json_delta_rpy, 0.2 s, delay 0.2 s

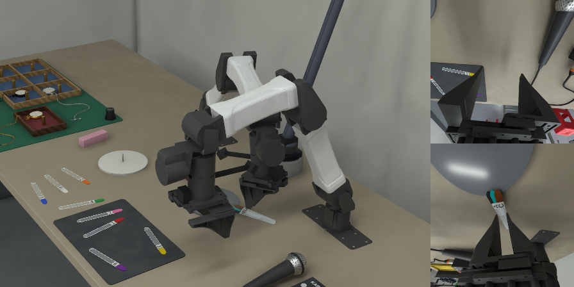R 219 153 34, -3 15 -99, -91 -42 -4, 17. L 398 293 109, -2 -3 -100, 7 100 -4, 75. Camera 1101 1416 980, -47 -76 -45, -86 51 2

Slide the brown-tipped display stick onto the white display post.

{"right": {"position": {"x": 0.5, "y": 0.9, "z": 0.0}, "rotation": {"roll": 0.2, "pitch": -0.1, "yaw": 0.3}}}
